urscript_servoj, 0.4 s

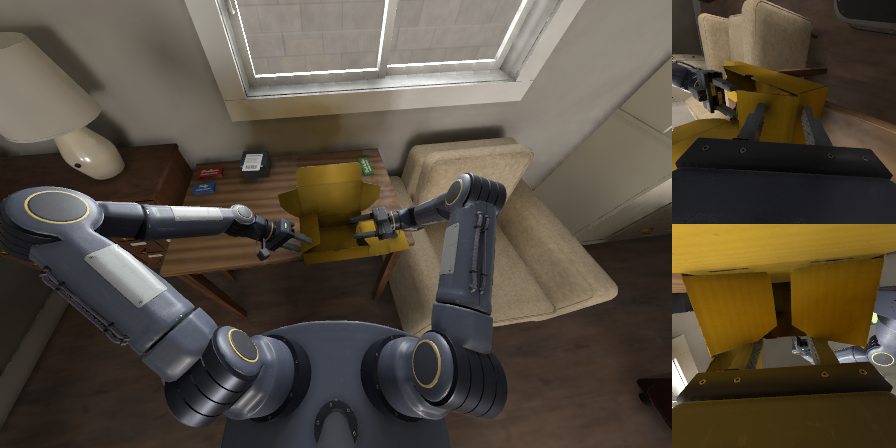R joints 11 70 -9 77 62 85 30, 500 -69 840, -13 98 -13, -99 -13 -1, 59. L joints 40 44 36 115 2 28 -7, 422 112 856, 8 -70 -71, -10 70 -70, 48. Torso joints 501. Base. Head 0 54. Camera 44 1 1504, 58 0 -81, 0 -100 0
servoj([0.1994, 1.2197, -0.1622, 1.3411, 1.0784, 1.4837, 0.5197]) # right
rq_move(117) # right
servoj([0.7046, 0.7745, 0.6251, 2.0001, 0.0264, 0.4900, -0.1267]) # left
rq_move(144) # left
set_torso([0.501])
set_base([0.000, 0.000, 0.0000])
set_head([-0.0008, 0.9503])

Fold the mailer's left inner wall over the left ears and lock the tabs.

servoj([0.2018, 1.2325, -0.1662, 1.3349, 1.0723, 1.4783, 0.5216]) # right
rq_move(116) # right
servoj([0.0830, 0.7679, 0.2613, 1.8472, -0.4202, 0.7086, 0.6189]) # left
set_torso([0.499])
